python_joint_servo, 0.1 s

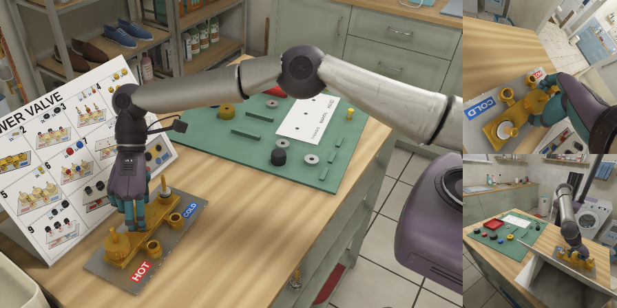R joints -11 80 39 31 -2 81 -103, 620 319 919, 1 0 -100, -57 82 0, 63, tips 15 8 124, 24 86 125, 6 86 125, -10 40 66, -21 39 60. Torso joints 742. Base. Camera 115 682 1577, 45 -62 -64, -81 -59 0
arm.servo_j([-0.187, 1.403, 0.674, 0.534, -0.038, 1.416, -1.800])
arm.gripper.move(0.063)
arm.move_thumb(0.015, 0.008, 0.124)
arm.move_index(0.024, 0.086, 0.125)
arm.move_middle(0.006, 0.086, 0.125)
arm.move_ring(-0.010, 0.040, 0.066)
arm.move_little(-0.021, 0.039, 0.060)
torso.move(0.742)
base.move(0.000, 0.000, 0.000)

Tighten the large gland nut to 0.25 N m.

arm.servo_j([-0.190, 1.409, 0.674, 0.522, -0.039, 1.427, -1.800])
arm.move_thumb(0.015, 0.007, 0.125)
arm.move_middle(0.007, 0.086, 0.125)
arm.move_ring(-0.010, 0.040, 0.065)
arm.move_little(-0.021, 0.039, 0.059)
